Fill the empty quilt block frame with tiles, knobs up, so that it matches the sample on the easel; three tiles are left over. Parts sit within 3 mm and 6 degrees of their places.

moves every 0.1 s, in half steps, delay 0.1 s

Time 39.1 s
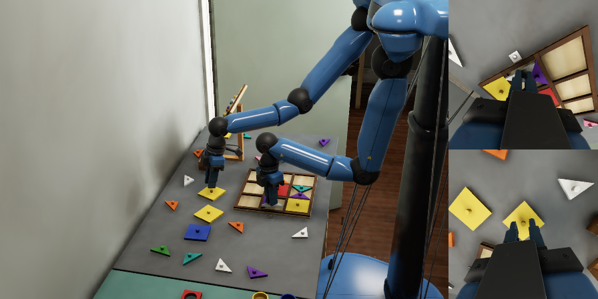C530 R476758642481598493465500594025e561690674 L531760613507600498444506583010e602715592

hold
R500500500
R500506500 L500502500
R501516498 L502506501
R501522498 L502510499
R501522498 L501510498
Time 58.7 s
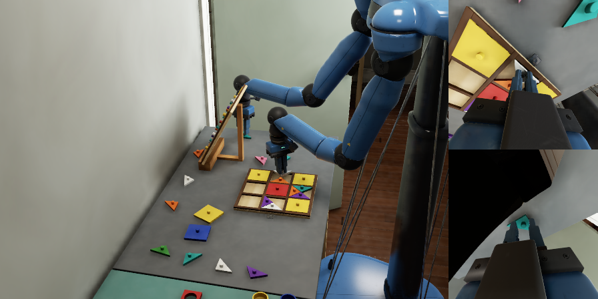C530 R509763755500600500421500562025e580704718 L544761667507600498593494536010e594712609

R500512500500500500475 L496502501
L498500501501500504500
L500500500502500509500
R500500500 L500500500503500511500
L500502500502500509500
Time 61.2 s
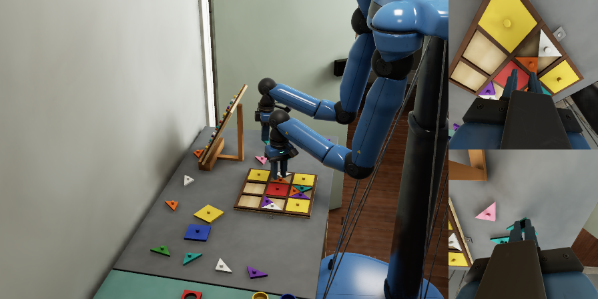C530 R531754720496600500500500600010e608715700 L539756646500600500594500534025e599715600

R485502394499552498500 L470500378
R482502396499554498500 L472500381498502501500
R480500397498554499500 L470500380498504501500
R478500397498556499500 L470500378
R478502395498558499500 L470500378498502499500
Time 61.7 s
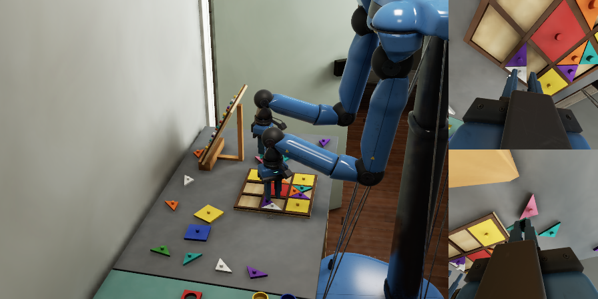C530 R527754691498600502549499587010e606715696 L531756613500600500595500531025e605716591

R476500394498558499500 L468500380498504499500
R476500396498558501500 L468500380
R474500396498556501500 L468500378498502501500
R475500398499552502500 L470500378498504501500
R477498407499546502500 L468498378
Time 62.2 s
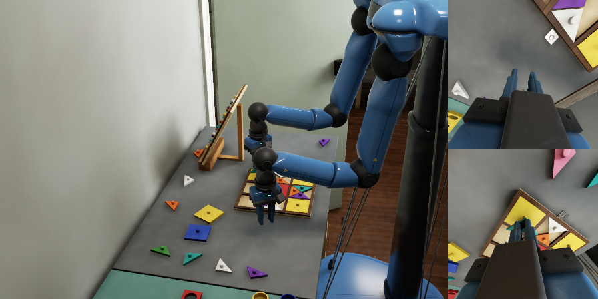C530 R521755663499600502588500548010e596712688 L523756579500600500596500528025e601715588

R480500418500538500500 L468500378498502499500
R483502431500530500500 L468500378498504499500
R485506446499524502500 L469498382
R489510464498516506500 L473498398498502501500
R494514478498510508500 L477502415499502502500
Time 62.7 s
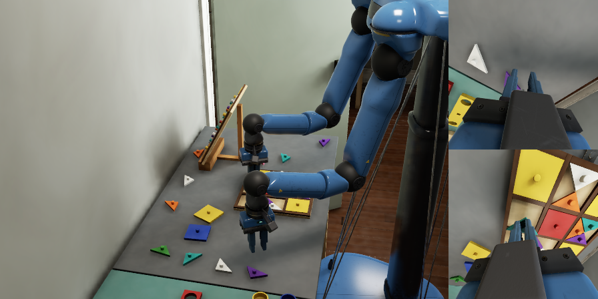C530 R516756644499600503598500519010e587708679 L515756546500600500597499526025e588712579

R497516489498504508500 L485508440
R497514497498500508500 L489514462498502501500
R498508499 L494510482
R499504502499500502500 L497504495
hold
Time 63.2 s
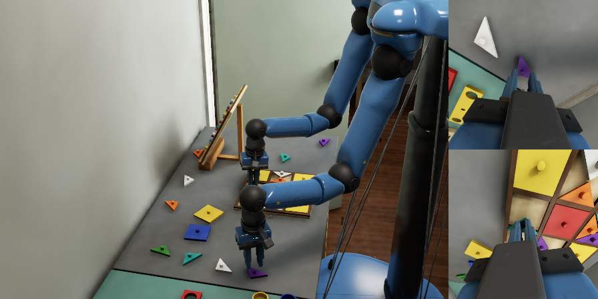C530 R515759641493600502599506516010e588708679 L512759534500600500597500524025e581709572

L500498500
L500500500
R502504499 L502510501
R502510499 L502520501
R500510500 L502524501
R500508500 L502524501
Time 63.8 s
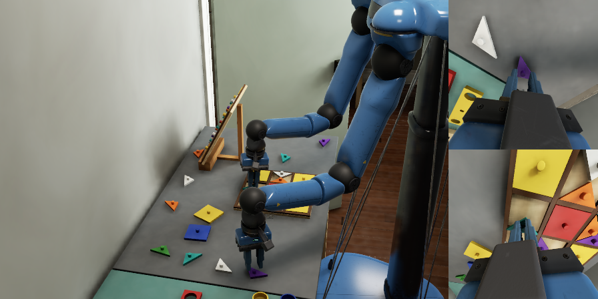C530 R515761641493600502599507516010e589709679 L512761534500600500597500524025e582709572

R502504499 L500518500
R504500499 L500512500500500500475
R504500499499500496500
R502500501498500491500
R500502500498500491500
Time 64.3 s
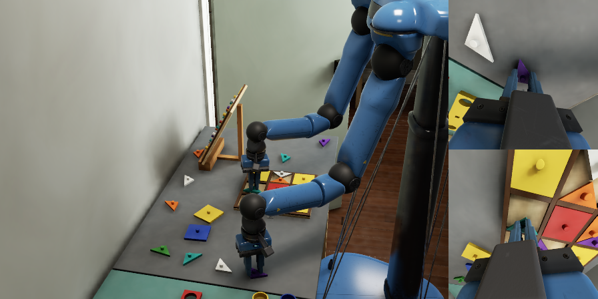C530 R516762641494600502599505516010e589709679 L512765534500600500597500524024e582709572

R498504499498500491500
R499506498
R499508498
R499506498
hold
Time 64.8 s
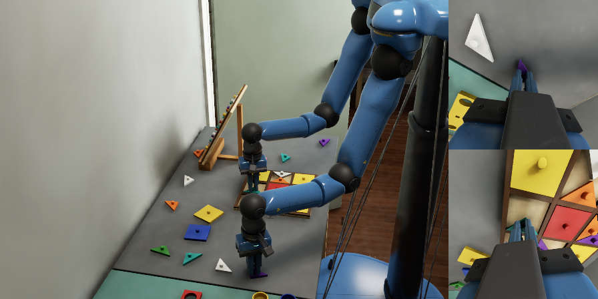C530 R515763641500600500599500516010e586707678 L512765534500600500597500524010e582709572

hold
hold
hold
R500502500500500500515 L500484500
R500500500500500500508 L499468502
L500462516500498500500
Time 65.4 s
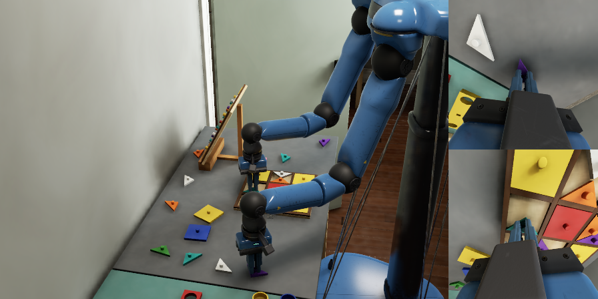C530 R515763641500600500599500516012e586707678 L512763534500600500597501524010e582709572

L501464533
R500498500 L505470559502496499500
R500494500 L505476582502492499500
R500484500 L505486607502490501500
R501474502500500500507 L506494626502488501500
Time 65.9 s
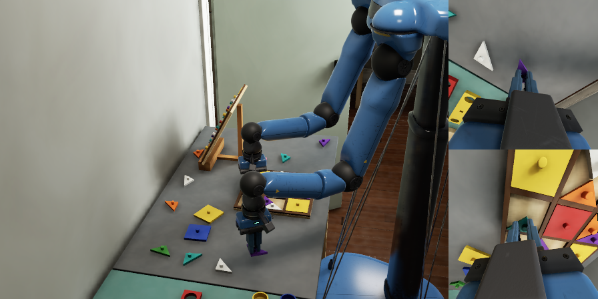C530 R515762641500600500599500516018e586707678 L512755550500600500596500529010e585711577

R505466514 L508498633502488501500
R508466531 L508500635504488501500
R514478556 L508502635504488501500
R519490577 L508500635504488501500
R523496599500500500500 L507500636504488501500
